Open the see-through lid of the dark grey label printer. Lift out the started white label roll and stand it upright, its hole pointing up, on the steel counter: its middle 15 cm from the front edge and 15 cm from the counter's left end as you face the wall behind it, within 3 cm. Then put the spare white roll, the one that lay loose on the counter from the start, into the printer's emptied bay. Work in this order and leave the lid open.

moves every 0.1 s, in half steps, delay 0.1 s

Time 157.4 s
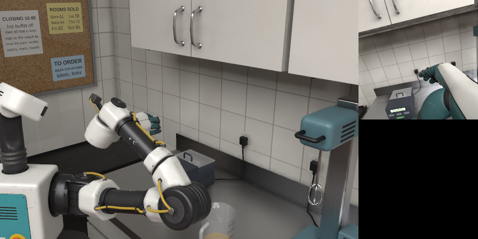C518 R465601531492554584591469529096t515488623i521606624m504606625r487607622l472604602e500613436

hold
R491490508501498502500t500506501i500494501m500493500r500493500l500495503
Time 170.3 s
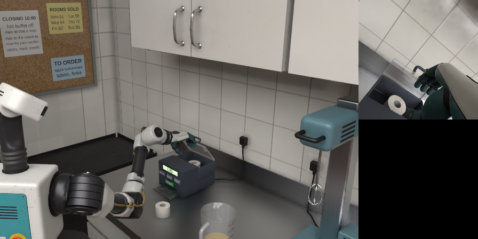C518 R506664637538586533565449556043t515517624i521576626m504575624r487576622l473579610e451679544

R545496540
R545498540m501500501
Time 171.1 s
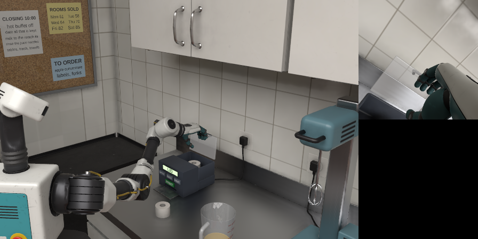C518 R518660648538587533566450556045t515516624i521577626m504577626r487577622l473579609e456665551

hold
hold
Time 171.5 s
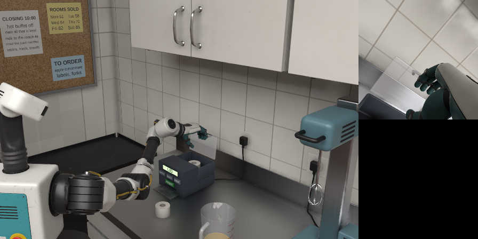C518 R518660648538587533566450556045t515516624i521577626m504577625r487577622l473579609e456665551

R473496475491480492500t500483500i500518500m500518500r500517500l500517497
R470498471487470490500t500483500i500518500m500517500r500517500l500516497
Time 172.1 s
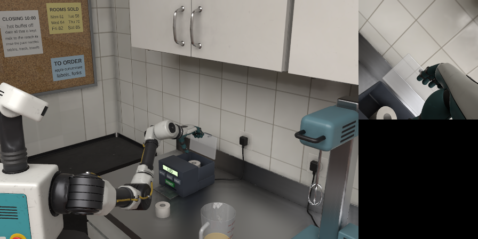C518 R512661642538587532545452576081t515499624i521595626m504595625r487596621l472596606e458673546

R492508491484462487500
R492506491484462487500
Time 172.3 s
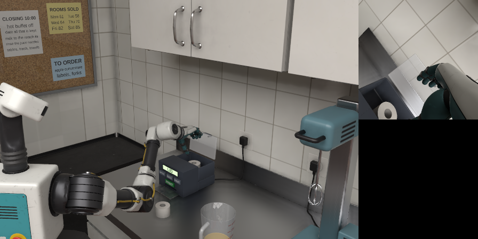C518 R512662641538587532533455583082t515499624i521595626m504595625r487596621l472596606e461674544

R492508491484462487500
R493508492484462487500
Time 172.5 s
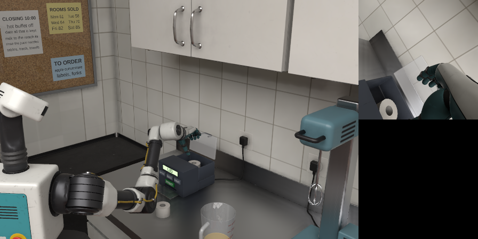C518 R511663641537587532520459589082t515499624i521595626m504595625r487596621l472596606e463674543

R495512494484462487500
R496512495484460487500
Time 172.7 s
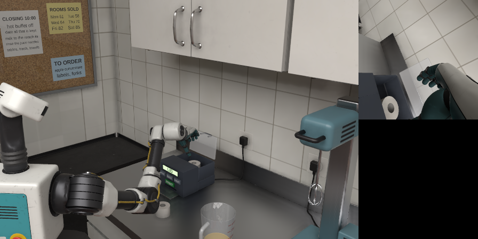C518 R511664640537587532506463593082t515499624i521595626m504595625r487596621l472596606e465674542

R495512494484460487500
R495512494484462487500
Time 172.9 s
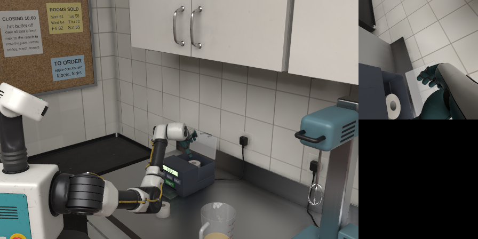C518 R510666640537587532492468595082t515499624i521595626m504595625r487596621l472596606e468673541

R493512495484462487500
R495512497484462487500
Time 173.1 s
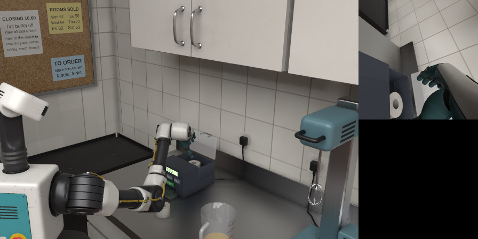C518 R510667640536588532479474594082t515499624i521595626m504595625r487596621l472596606e470671541

R496512495484462487500
R495512494484462487500
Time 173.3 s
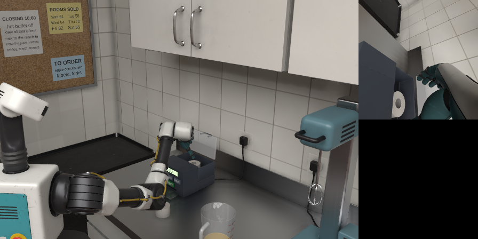C518 R510669639536588532466481592082t515499624i521595626m504595625r487596621l472596606e471669541

R495510494484462487500
R493510495484464487500
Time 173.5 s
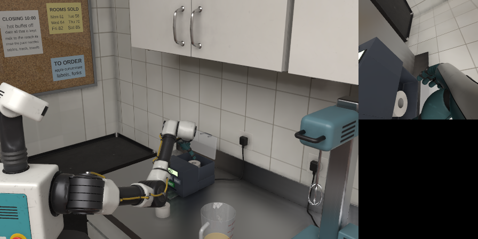C518 R509671639536588531454487588082t515499624i521595626m504595625r487596621l472596606e472667542

R495508497488470489500
R495506497492478494500
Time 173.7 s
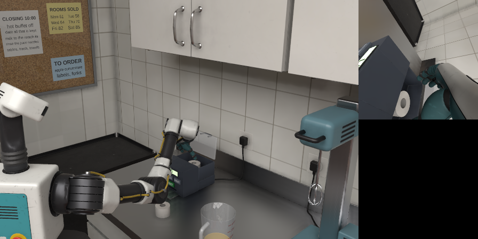C518 R509672639536588531443494582082t515499624i521595626m504595625r487596621l472596606e472664544

R496500495495488497500
hold
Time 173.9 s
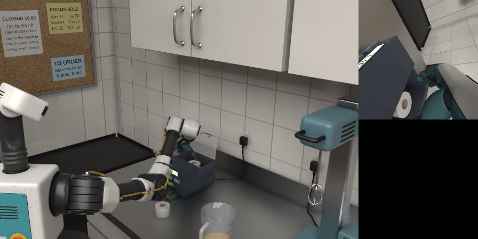C518 R509673639535588531436498577082t515499624i521595626m504595625r487596621l472596606e472661545

hold
hold
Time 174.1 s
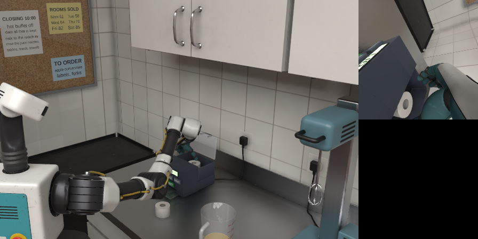C518 R509673639535588531434500575082t515499624i521595626m504595625r487596621l472596606e472661545

R501504502
R504514505
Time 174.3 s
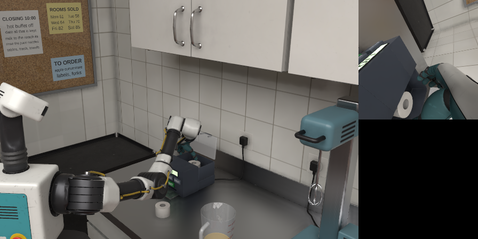C518 R509673639535588531434500576082t515499624i521595626m504595625r487596621l472596606e472661545

R511530509
R515540514t500505500i500497500m500495500r500495500l500496502
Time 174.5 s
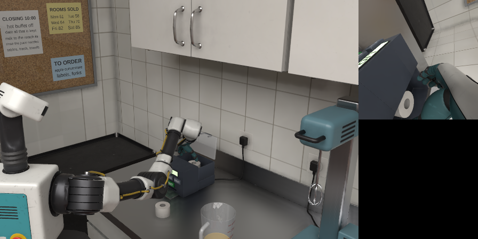C518 R510675639535588531435500576082t515499624i521595626m504595625r487596621l472596606e472660545

R517548517
R516546515i500497500m500496500
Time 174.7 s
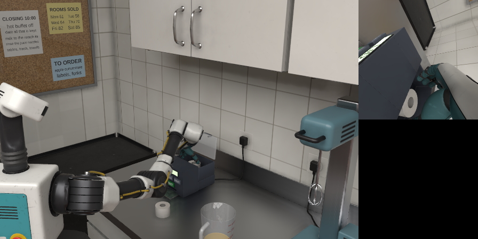C518 R512680641535589530435500576078t515501624i521594626m504593625r487594621l472594607e472660546

R513540512i500501500m500499500
R511530509t501506500i500498500m500498500
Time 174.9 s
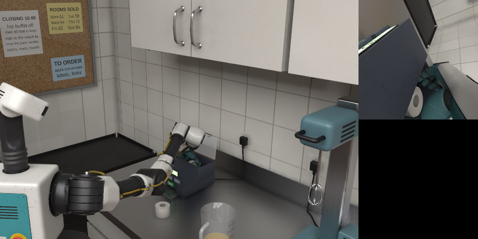C518 R513685643535589530435500576073t515503624i521592626m504590625r487592621l472592608e472658547

R505520506502500499500t501500500m499500500
R503510503t500499500
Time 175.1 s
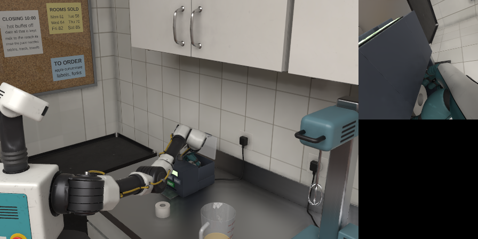C518 R515688644535589530435500576070t515506624i521592626m504590625r487591621l472592608e472656548

Rm500501500
hold
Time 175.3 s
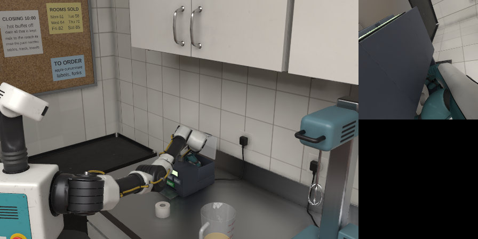C518 R515690645535588531435500576071t515504624i521591626m503590625r487591621l472592608e471655548

hold
Rt500513500i500490500m500488500r500487500l500486501
hold
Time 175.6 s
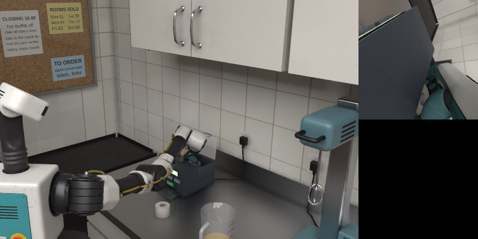C518 R515690645535588531435500576072t515503624i521591626m504590625r487591621l472592608e471655548

Rt500512500i500490500m500488500r500488500l500488500
Rt500497500i500499500m500499500
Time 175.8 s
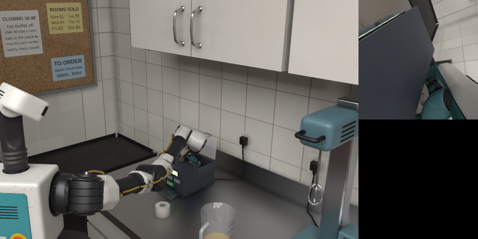C518 R515690645535588531435500576056t515512624i521583626m504582625r487582621l473581610e471655548

Rt500505500i500498500m500499500l500501500
Rt501513499i500496499m500498499
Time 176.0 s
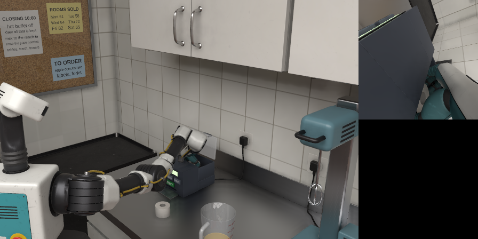C518 R515690645535588531435500576056t515511624i521582626m504580626r487577621l473577609e471655548

Rt501519498i500493499m500496499
hold
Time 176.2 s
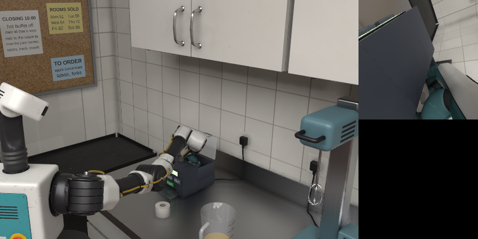C518 R515690645535588531435500576054t515513625i521583625m504581625r487577621l472579609e471655548

Rt501517497i500489499m500492499r500498500l500498500
hold
hold
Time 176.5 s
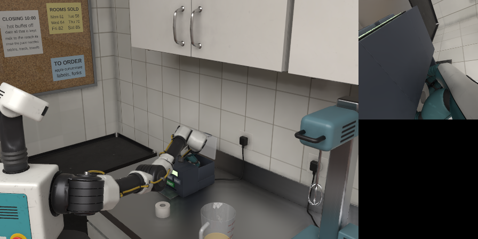C518 R515690645535588531435500576053t515515624i521583625m504581625r487577621l472579609e471655548

hold
hold
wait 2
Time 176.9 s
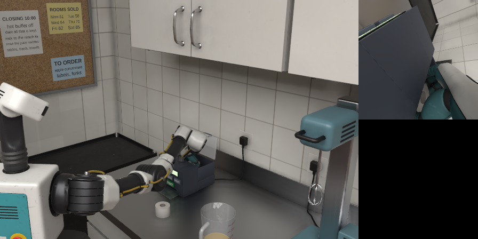C518 R515690645535588531435500576052t516514624i521582625m503580625r487576621l472577609e471655548

R495484494
R495468494
R495442494
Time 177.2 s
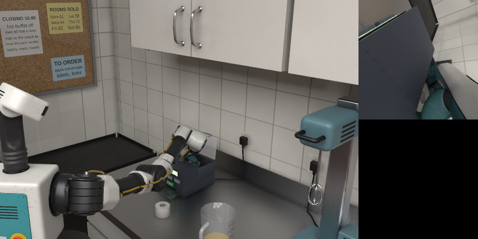C518 R515689645535588531435500576052t516514624i521582625m503580625r487576621l472577609e471655548

R495422494
R493412492
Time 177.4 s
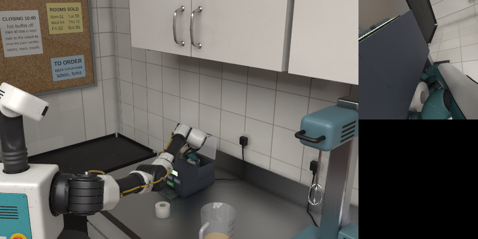C518 R515685644535588531435500576052t516514624i521582625m503580625r487576621l472577609e472654548

R493414492
R493430495t499517497i499489499r501498500
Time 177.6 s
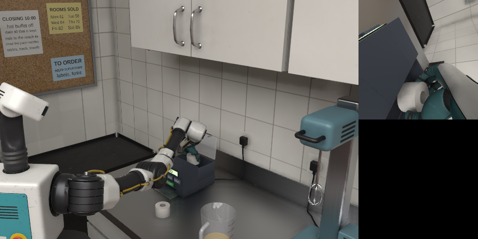C518 R515677644535588531435500576052t516514624i521582625m503580625r487576621l472577609e472651549

R493450495
R495476494
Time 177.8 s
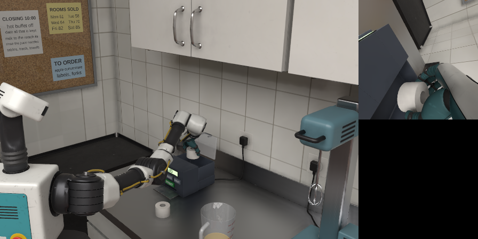C518 R514670644535588531435500576052t516514624i521582625m503580625r487576621l472577609e472648550

hold
R497494497
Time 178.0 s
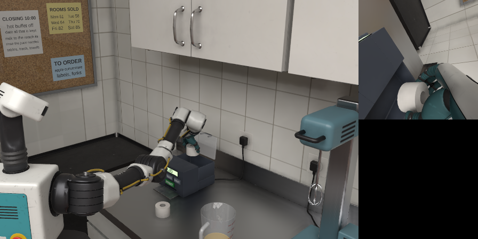C518 R514667644535588531435500576052t515514624i521582625m503580625r488575622l472577609e472646550

hold
hold
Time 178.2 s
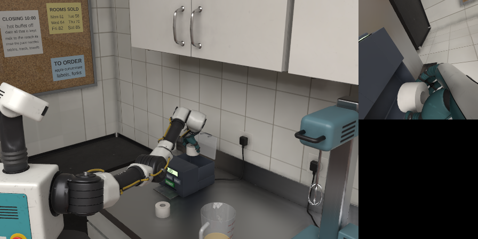C518 R514667644535588531435500576052t515514624i521582625m503580625r488575622l472577609e472646550

R480494496500498500500
R462490496500496500500
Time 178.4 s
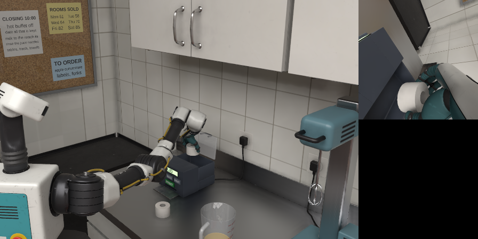C518 R514667644535588531435500576052t515514624i521582625m503580625r488575622l472577609e471646550

R431484496500492500500
R410480496500488500500
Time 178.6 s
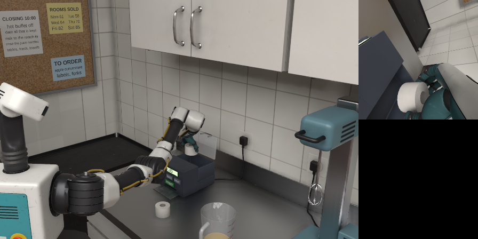C518 R511667644535588531434500575052t515514624i521582625m503580625r488575622l472577609e471648550

R390482495500484500500
R383486493500484500500
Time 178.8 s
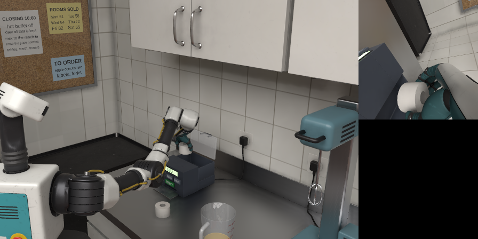C518 R503665644534588533431500572052t515514624i521582625m503580625r488575622l472577609e468653550

R379494491500482500500
R380502490500482500500
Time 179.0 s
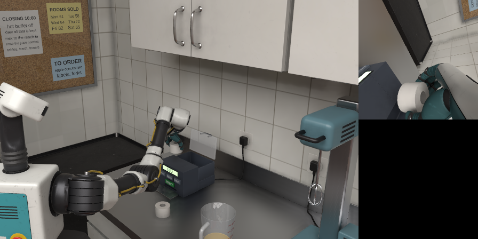C518 R492664643532588535427500568052t515514624i521582625m503580625r488575622l472577609e464658551

R383510487500480500500
R383518484500480500500
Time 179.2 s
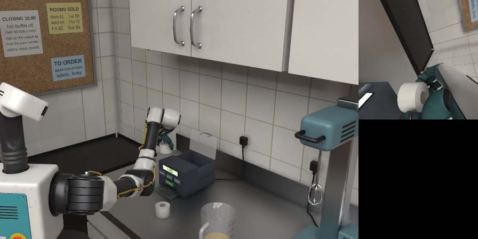C518 R481664643530588536423500564052t515514624i521582625m503580625r488575622l472577609e459662551

R388528483498480501500
R388536480498480501500
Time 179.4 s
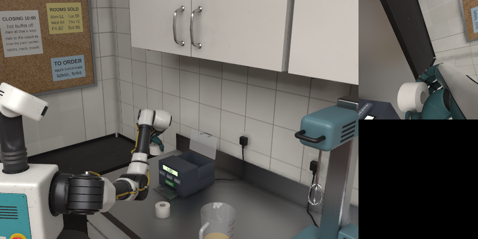C518 R469666642528588539419500559052t515514624i521582625m503580625r488575622l472577609e454667551

R394546481500482500500
R395554479500482500500m502493498r499498500
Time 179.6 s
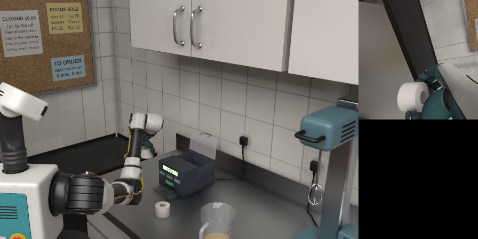C518 R459670640525588540415500553052t515514624i521582625m503580625r488575622l472577609e448671550

R402562479500482500500
R408568479498480501500
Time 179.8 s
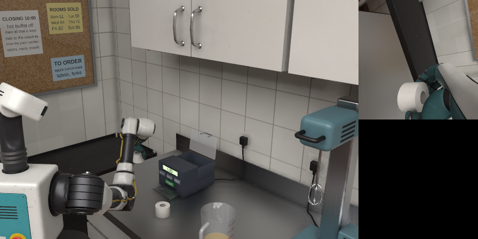C518 R448675639523588542412500548052t515514624i521582625m504580625r488575622l472577609e442676548

R415576478498482501500
R424578479500482500500
